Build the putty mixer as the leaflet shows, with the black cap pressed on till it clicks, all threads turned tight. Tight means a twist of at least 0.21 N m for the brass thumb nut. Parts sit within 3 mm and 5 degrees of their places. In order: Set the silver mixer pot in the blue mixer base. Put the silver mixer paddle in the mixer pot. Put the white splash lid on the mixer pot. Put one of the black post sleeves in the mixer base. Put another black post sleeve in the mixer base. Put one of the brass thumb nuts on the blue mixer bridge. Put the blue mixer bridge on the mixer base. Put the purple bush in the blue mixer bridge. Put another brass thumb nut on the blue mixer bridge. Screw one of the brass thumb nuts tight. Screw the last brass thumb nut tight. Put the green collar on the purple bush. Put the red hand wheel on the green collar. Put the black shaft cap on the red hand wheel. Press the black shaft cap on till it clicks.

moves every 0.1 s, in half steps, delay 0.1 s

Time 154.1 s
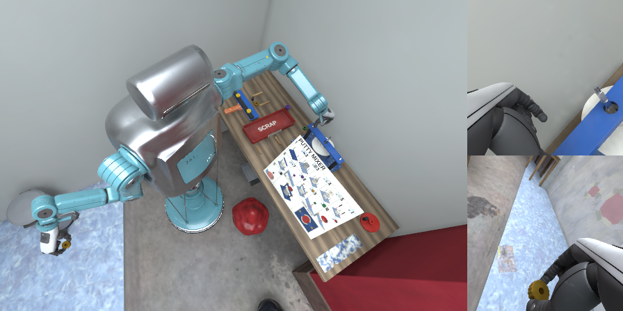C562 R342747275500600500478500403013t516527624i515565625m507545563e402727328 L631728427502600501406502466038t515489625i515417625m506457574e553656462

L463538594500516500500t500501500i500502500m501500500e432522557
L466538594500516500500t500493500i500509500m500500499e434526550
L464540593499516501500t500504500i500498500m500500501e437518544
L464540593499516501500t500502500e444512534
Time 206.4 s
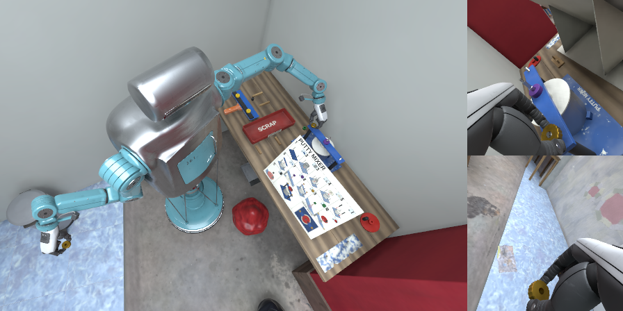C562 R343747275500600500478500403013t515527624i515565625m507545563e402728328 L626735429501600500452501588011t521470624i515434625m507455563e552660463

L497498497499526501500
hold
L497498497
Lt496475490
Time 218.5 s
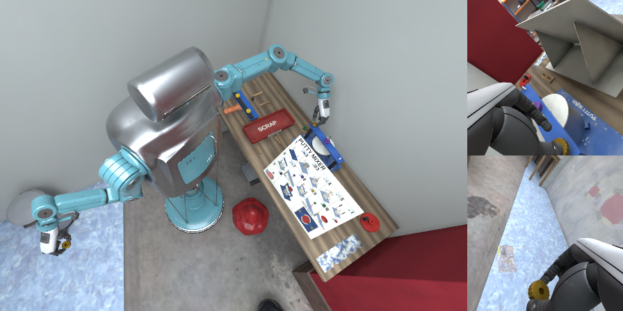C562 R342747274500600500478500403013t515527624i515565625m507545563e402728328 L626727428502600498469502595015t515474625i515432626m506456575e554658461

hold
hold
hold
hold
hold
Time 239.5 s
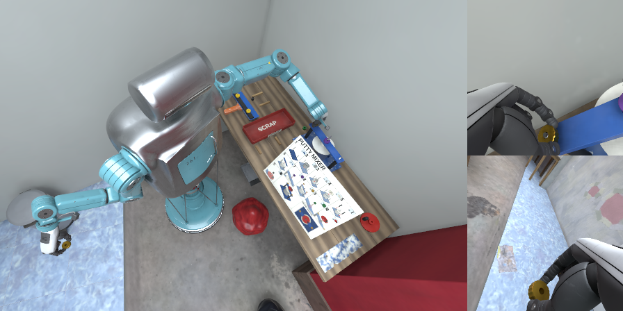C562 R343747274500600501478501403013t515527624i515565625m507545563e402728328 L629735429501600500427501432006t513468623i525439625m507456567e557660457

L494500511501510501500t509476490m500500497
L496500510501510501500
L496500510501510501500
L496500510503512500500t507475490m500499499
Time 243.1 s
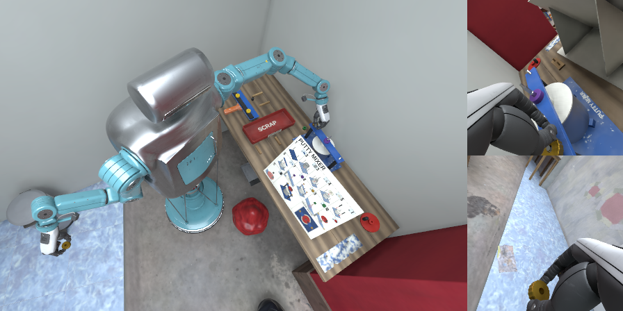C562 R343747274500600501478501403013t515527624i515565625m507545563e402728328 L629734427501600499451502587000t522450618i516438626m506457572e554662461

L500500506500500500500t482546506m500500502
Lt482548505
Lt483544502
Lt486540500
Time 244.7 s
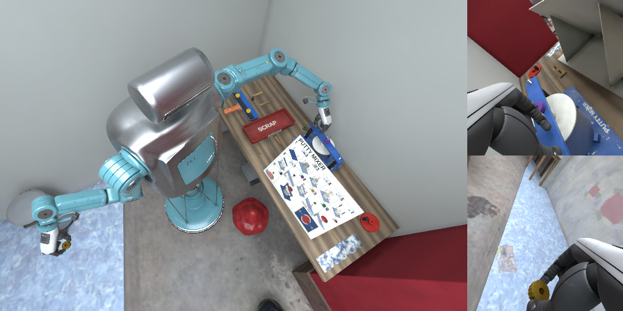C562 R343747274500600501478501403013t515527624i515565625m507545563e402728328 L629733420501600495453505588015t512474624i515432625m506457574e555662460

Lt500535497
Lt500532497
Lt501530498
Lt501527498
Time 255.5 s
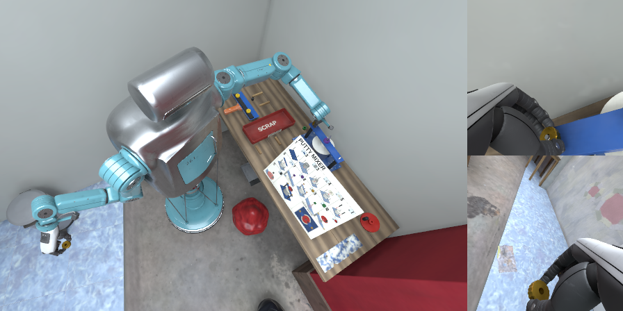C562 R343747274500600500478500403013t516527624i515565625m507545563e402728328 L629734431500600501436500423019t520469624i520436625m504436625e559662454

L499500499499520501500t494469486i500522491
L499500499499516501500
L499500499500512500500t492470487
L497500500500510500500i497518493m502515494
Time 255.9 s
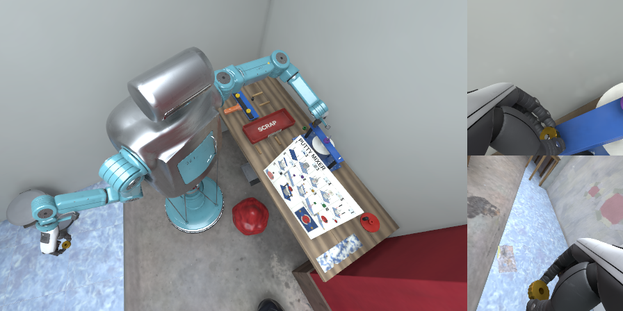C562 R343747274500600500478500403013t516527624i515565625m507545563e402728328 L629734430499600501428500431016t521468623i523438624m503436625e557662457

L499500501500508500500
L499500501500508500500t491471487m502516493
L497500500500508500500
L497500500500508500500t490471487
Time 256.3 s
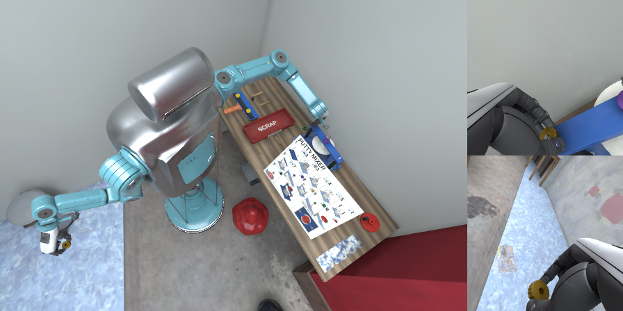C562 R343747274500600500478500403013t516527624i515565625m507545563e402728328 L629734430500600501424500435017t521468623i521438624m503435626e556662457

L496500501500508500500
L494498506500508500500
L493498507499508501500
L493500507500506500500t492472487m501518491
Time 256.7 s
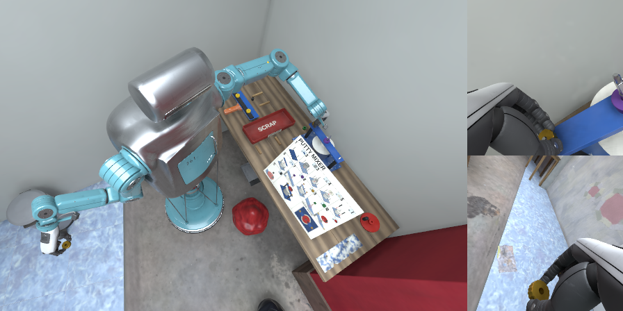C562 R343747274500600501478500403013t516527624i515565625m507545563e402728328 L630734429500600500421501439015t518467623i520440624m504435626e556661458

L493500507501506501500
L493498507501512501500
L493498507501516501500
Rt500515496 L491498508500518500500t491473488i500515494
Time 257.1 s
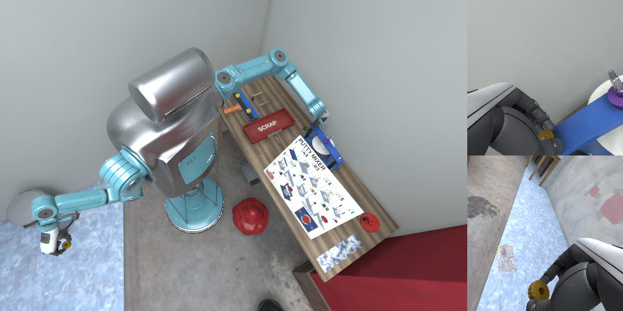C562 R343747274500600501478500403013t516527624i515565625m507545563e402728328 L630734429500600500417500445014t518467623i520440624m503435625e555661459

L491498508501520501500
L493498510501520501500t489474488m502519491
L493498510501520501500
L493498513500520500500t501471486i499515494m502517494
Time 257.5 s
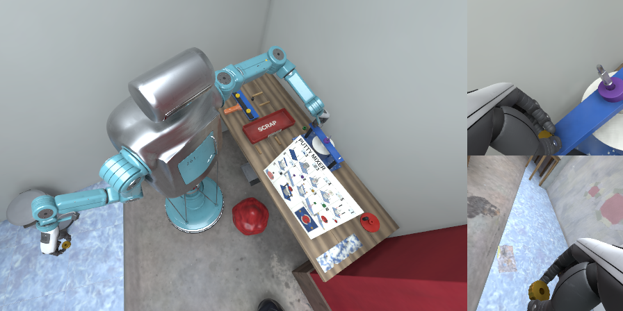C562 R343747274500600501478501403013t514527624i515565625m507545563e402728328 L630734428500600500410500457009t518464623i521445622m502434625e553661462

L493500513500518500500
L491500514501510501500
L491500514t498478489i500514494m503518494
L493500515501500501500
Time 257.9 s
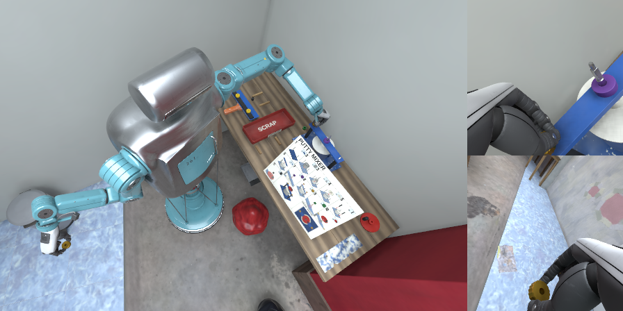C562 R343747274500600501478501403013t514527624i515565625m507545563e402728328 L630734428500600500406500467001t522456620i520446623m501434626e552660464

Lt497478489i500515493m503519493
Rt503515496 Lt497477488i500516492m503520492
L497498503500500500500
hold
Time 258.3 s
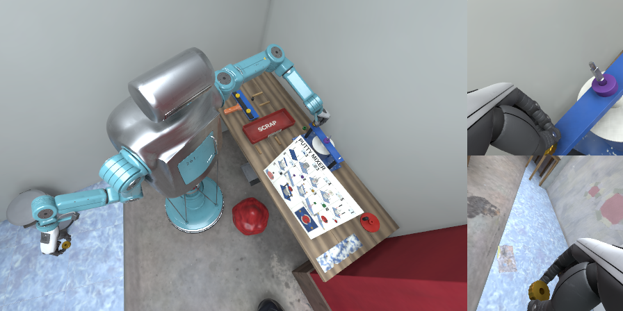C562 R343747274500600501478501403013t514527624i515565625m507545563e402728328 L630734429501600500405501467000t524456621i521446623m502435627e551660464

hold
hold
L500500500500500500500
hold
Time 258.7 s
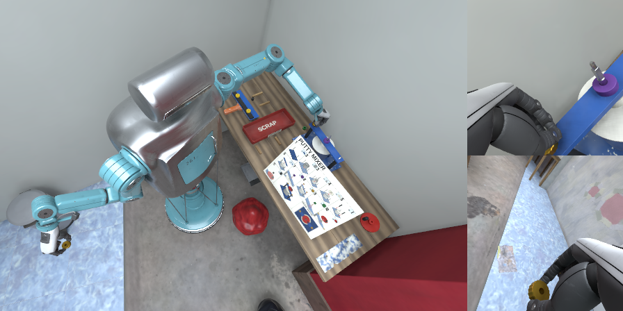C562 R343747274500600500478500403013t515527624i515565625m507545563e402728328 L630734429501600500405501468000t524456621i523447623m503436627e551660464

Lm502520492
Li497515493
L500500500500500500500t496477487i497514493
Lt496478487
hold
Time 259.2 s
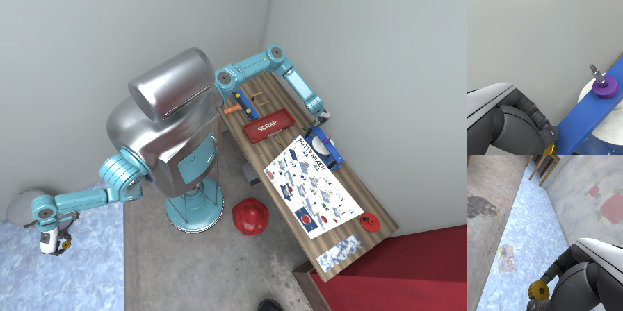C562 R343747274500600500478500403013t515527624i515565625m507545563e402728328 L631734428501600500405501468000t522452620i517445623m503439627e552660463

Lt498483489
Lt498484489i503515493
Lt498487491i502513494m501515493
Lt496502498i502502499m501505496
Lt494523503i501484503m501491498
Lt494534505i502475504m500485499
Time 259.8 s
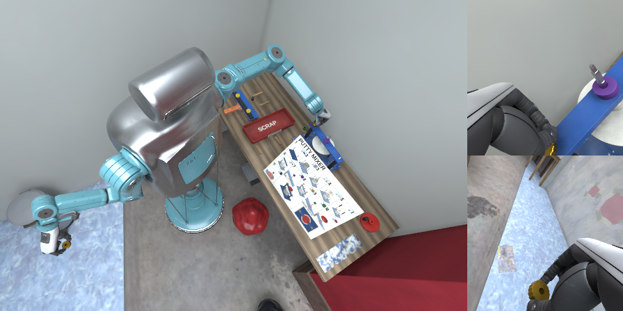C562 R343747274500600500478500403013t515527624i515565625m507545563e402728328 L631734428501600500405501468000t522453617i518444623m504439626e552660463

Lt493537506i501477503m500484499
Lt494528503i502488501m500490500
Lt498508501i502497500m500497500
Lt500498500i501501499
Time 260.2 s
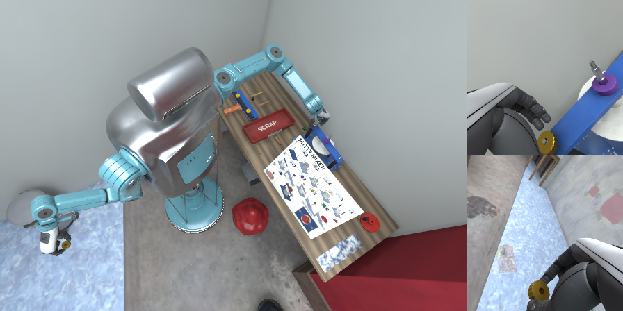C562 R342747275500600500478500403013t515527624i515565625m507545563e402728328 L630734429501600500405501468054t515490623i520421627m504423625e552660464

Lt501493500
Li500502499
Lt500497501
Lt500498501
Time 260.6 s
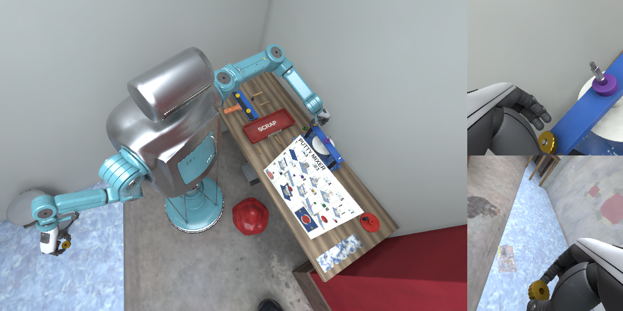C562 R342747275500600500478500403013t515527624i515565625m507545563e402728328 L630734429501600500405501468047t515485623i521422626m504424625e552660464

hold
Li500501500
Lt500499500
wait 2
L496502507500482503500
Rt503515496 L488502514500464503500
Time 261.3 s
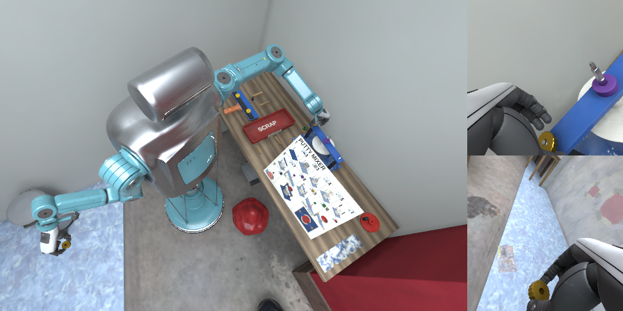C562 R342747274500600500478500403013t515527624i515565625m507545563e402728328 L630734429501600500406501467045t515483624i521424626m504424625e552660464

L490502513500458503500
L494502508500460500500
L497502506500460500500
L497502506501460501500
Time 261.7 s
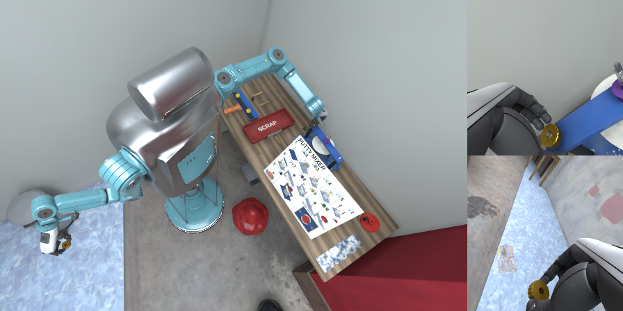C562 R342747274500600500478500403013t516527624i515565625m507545563e402728328 L628734431500600500419500441044t515483624i521424626m504424625e554661461

L497500506500462503500
L497500506500466500500
L497500503500478500500
hold
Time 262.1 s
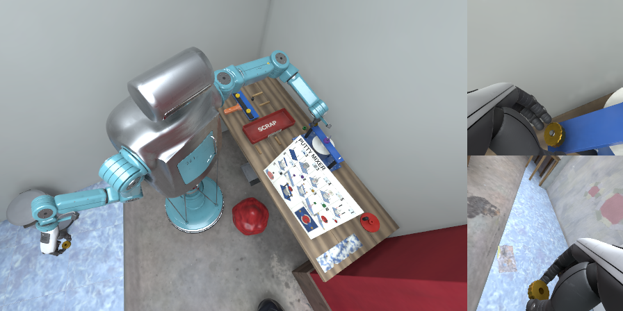C562 R342747274500600500478500403013t516527624i515565625m507545563e402728328 L627735432499600500437499422044t515483624i521424626m504424625e557662457

hold
hold
L506500494500500500500t500495500i500506500m500505500
L510498490
L509498492i500506500m500505500
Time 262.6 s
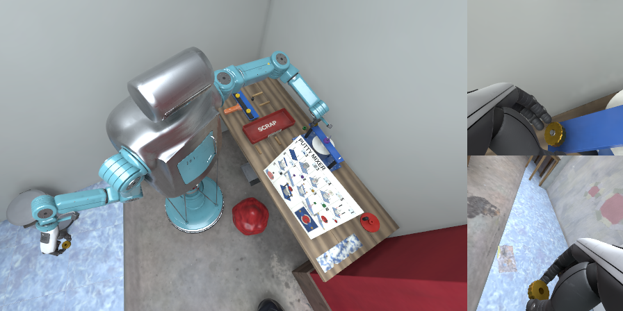C562 R342747275500600500478500403013t516527624i515565625m507545563e402728328 L627735432499600500438499421043t516482624i521425626m504425625e558663456

Lt500496500i500506500m500505500
Li500506500m500505500
Lt499497500i500506500m500505500
Lt499496500i500502499m500505500
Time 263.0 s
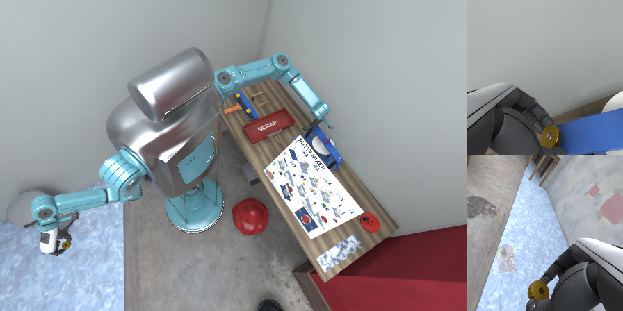C562 R342747275500600500478500403013t516527624i515565625m507545563e402728328 L629734431499600500438499421030t516477624i521433626m504431625e558663454

Lt500496500m500505500
Lt500496500m500505500
Lt501500500m501500500
Lt501483495i500512496m501505497
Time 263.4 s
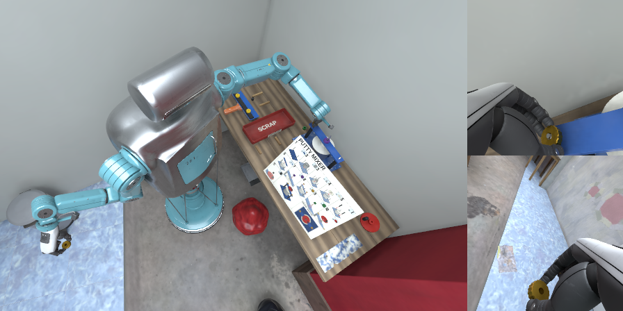C562 R342747275500600500478500403013t516527624i515565625m507545563e402728328 L629734431499600500438499421023t515473624i521434625m504436625e558663455

Lt504466486i499523491m501511494
Lt505456477i499531486m500516492
Li499530487m500515493
Lt506458478m501515493
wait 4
L501498499500508500500
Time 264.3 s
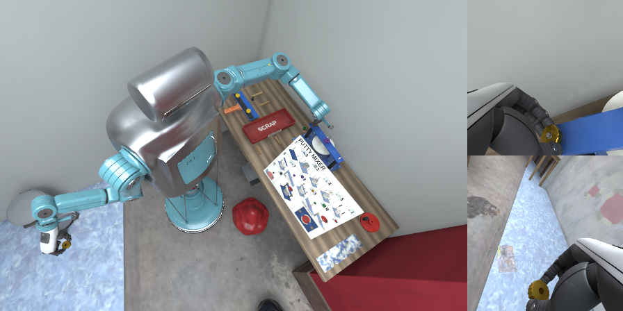C562 R342747275500600500478500403013t516527624i515565625m507545563e402728328 L628734431499600500438499421019t515470624i521435625m505437624e558663455

L501498499500516500500
L501498499500520500500
L501498499500520500500
hold
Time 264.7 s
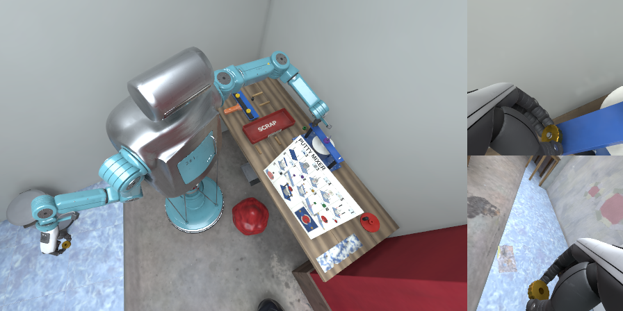C562 R342747275500600500478500403013t516527624i515565625m507545563e402728328 L628734431499600500432499427019t516470624i521435625m505438624e557663456

hold
hold
L503498497500510500500
L503498497500518500500
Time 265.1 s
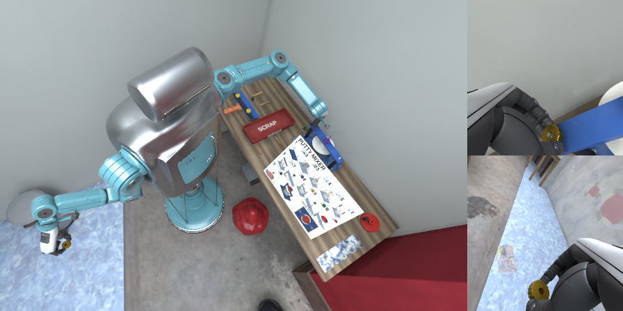C562 R342747275500600500478500403013t516527624i515565625m507545563e402728328 L628734431499600500429499430019t518470624i521435625m505438624e556662457

L503498497499522499500
L503498497499520499500t501458478i499531486m500513495
hold
L504498496500506500500
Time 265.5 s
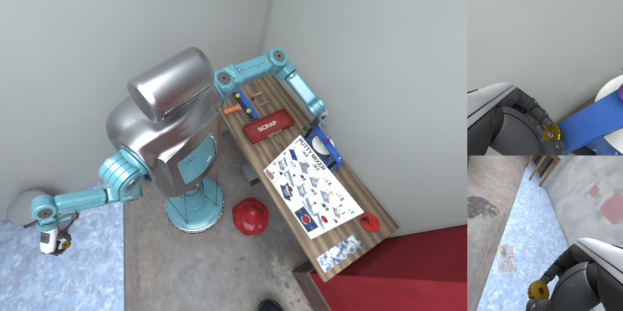C562 R342747275500600500478500403013t516527624i515565625m507545563e402728328 L628734431499600500421499439019t520470624i520435625m505439624e555662460

hold
hold
L504498496497510500500t498458478
L504498496497518500500
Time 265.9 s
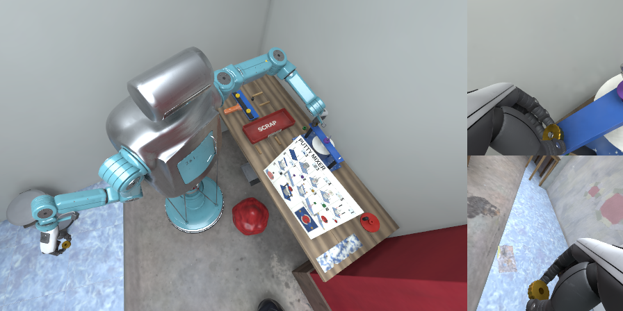C562 R342747275500600500478500403013t516527624i515565625m507545563e402728328 L628734432499600501420499440018t521471624i522435625m504440624e554662460

L504498496500522500500
L504498496500522500500t497458478m501511494
Rt501515496 L503498497
hold
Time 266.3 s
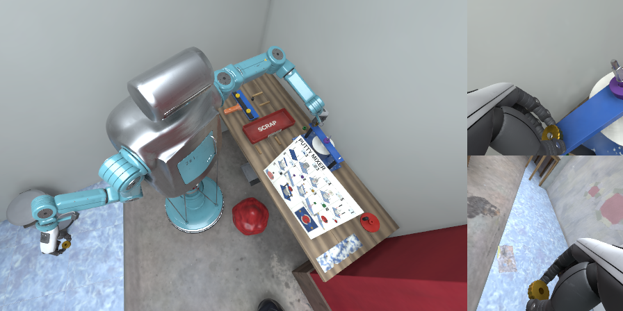C562 R342747275500600500478500403013t516527624i515565625m507545563e402728328 L628734431498600500413499451017t521470624i523436625m503440625e553661462

hold
L500500500500500500500t495458477i496528486
hold
hold
